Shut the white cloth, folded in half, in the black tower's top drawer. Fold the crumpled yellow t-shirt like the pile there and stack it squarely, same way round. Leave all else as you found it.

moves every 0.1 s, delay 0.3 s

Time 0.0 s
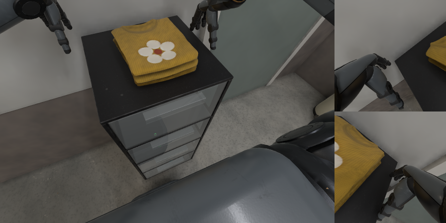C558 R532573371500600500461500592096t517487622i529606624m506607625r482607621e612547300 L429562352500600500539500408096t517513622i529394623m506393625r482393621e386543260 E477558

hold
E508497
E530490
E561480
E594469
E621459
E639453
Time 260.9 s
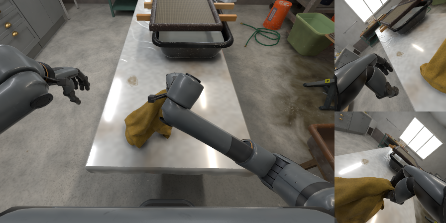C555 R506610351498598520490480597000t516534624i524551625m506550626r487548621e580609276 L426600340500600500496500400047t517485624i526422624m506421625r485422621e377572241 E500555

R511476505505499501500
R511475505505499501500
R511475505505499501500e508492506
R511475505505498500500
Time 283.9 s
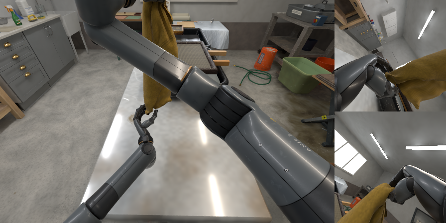C542 R497510387553550568531413539000t515535623i524550625m506552627r487548621e533552309 L479619385547472584587500451043t517484624i526424624m506424625r485423621e434622260 E500542

Lt500496500i500504500m500506500r500505500
Lt500496500i500504500m500506500r500505500
Lt500496500i500504500m500506500r500505500
Lt500496500i500504500m500506500r500505500
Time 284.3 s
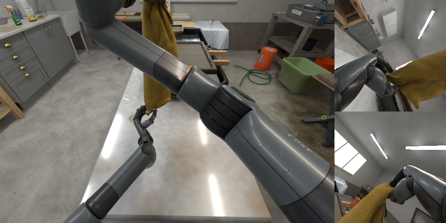C542 R497510387553550568531413539000t515535623i524550625m506552627r487548621e533552309 L479619385547472584587500451033t517479624i526429624m506431625r485429621e434622260 E500542

Lt500495500i500504500m500506499r500505500
Lt500495500i500504500m500506499r500505500
Lt500495500i500504500m500506500r500505500
Lt500495500i500504500r500505500
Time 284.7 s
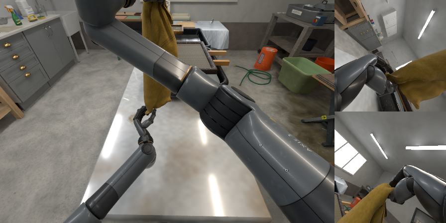C542 R497510387553550568531413539000t515535623i524550625m506552627r487548621e533552309 L479619385547472584587500451022t517475624i525434624m506438625r486435621e434622260 E500542

Lt500495500i500504500m500505500r500505500
Lt500495500i500504500m500506500r500505500
Lt500495500i500505500r500506500
Lt500495500i500505500m500505500r501506500
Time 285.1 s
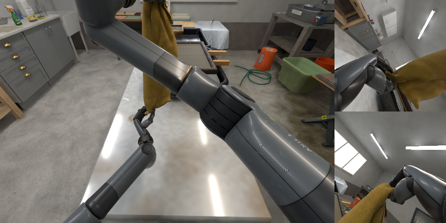C542 R497510387553550568531413539000t515535623i524550625m506552627r487548621e533552309 L479619385547472584587500451011t517469624i525438625m506445625r486441621e434622260 E500542

Lt500495500i500505500m500504500r501506500
Lt500495500i500505500r501506500
Lt500494500i499505500
Lt500493499i499506499
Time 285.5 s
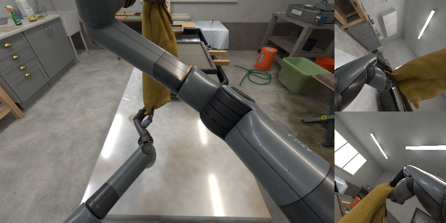C542 R497510387553550568531413539000t515535623i524550625m506552627r487548621e533552309 L479619385547472584587500451000t517463624i524444625m506451625r487448621e434622260 E500542

Lt500492499i499507499
Lt501488496i499507497m500503498
Lt503474489i499516494m500507496
Lt506462480i498523489m500510493
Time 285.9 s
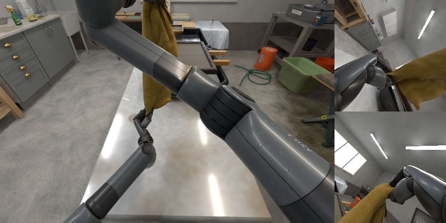C542 R497510387553550568531413539000t515535623i524550625m506552627r487548621e533552309 L479619385547472584587500451000t517462625i524446626m506452625r487452621e434622260 E500542

Lt507460478i498526488m500510494
Lm500510494
hold
hold
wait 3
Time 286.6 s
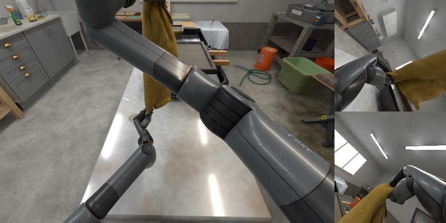C542 R497510387553550568531413539000t515535623i524550625m506552627r487548621e533552309 L479619385547472584587500451000t516458624i524447626m506455624r487453621e434622260 E500542

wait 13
R502500499500499500500 L498497499501501502500
R505500499500498500500 L495494499502502505500e487497502
R507500498500497500500 L492492499504503507500
R508500498499496501500 L490489498505504508500
R510500498499495501500 L489487498505505510500
R512500497500495500500 L487485498506505512500
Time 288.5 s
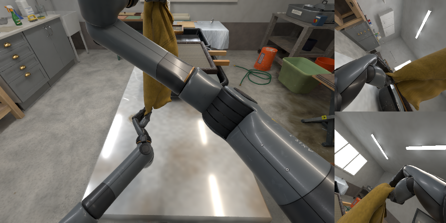C542 R498510387551550570530413540000t515535623i524550625m506552627r487548621e536554310 L478617385551472581586507449000t516458624i524447626m506455624r487453621e429621260 E500542

R513500497500495500500 L487484497506505512500
R513501498499495500500 L487484497506505512500
R512502497499495500500 L488483498506505512500
R512501497500495500500 L488482499507505512500
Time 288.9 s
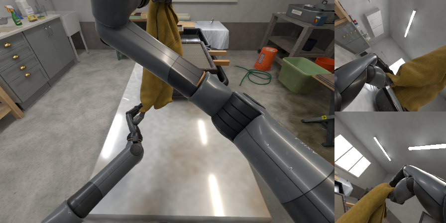C542 R503510386546551573527414544000t515535623i524550625m506552627r487548621e542559311 L473610384561475575579525444000t516458624i524447626m506455624r487453621e420618260 E500542

R513501497500494501500 L488482498507505512500
R512502498499494500500e519508500 L489482498506505512500
R512502498499495500500 L489481498506505512500
R512502497500495500500 L489480498507505512500
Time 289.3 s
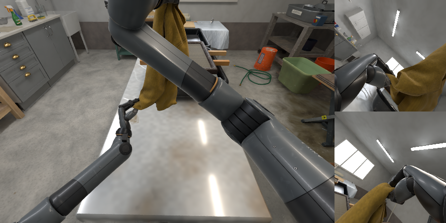C542 R508511385539552576523415547000t515535623i524550625m506552627r487548621e549564311 L468603383571481568568545442000t516458624i524447626m506455624r487453621e410612260 E500542

R512503497500494500500 L490480498506506512500
R512502497499494501500 L491480499506506512500
R512502497499495501500 L492480499507505512500
R513502497499495500500 L492480498506505512500
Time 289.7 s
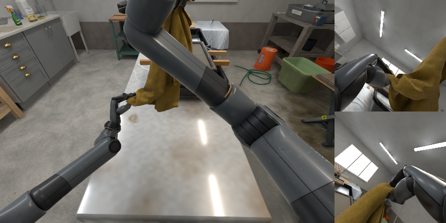C542 R512512384533552578519415549000t515535623i524550625m506552627r487548621e555566311 L464596382578488562555560442000t516458624i524447626m506454624r487453621e402606261 E500542

R513503498500494500500 L493479498506505512500
R512503498500494500500 L493479499506505512500
R512503497499495500500 L494478499506505512500
R512502497499495500500 L495478499506504512500
